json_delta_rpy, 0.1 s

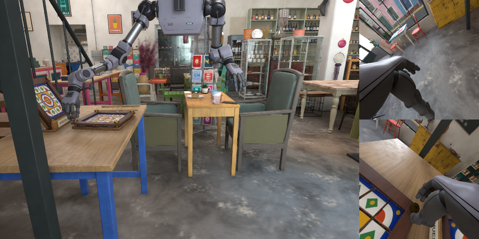R 504 -518 847, 0 0 -100, 99 12 0, 39, tips 15 20 124, 23 74 126, 5 74 125, -11 40 66, -27 38 59. L 280 320 983, 0 0 -100, -86 -50 0, 96, tips 15 12 123, 26 -105 124, 5 -106 125, -16 -106 122, -40 -102 103. Base. Camera 1601 232 1162, -95 -15 -27, -16 99 -1

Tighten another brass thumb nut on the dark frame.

{}
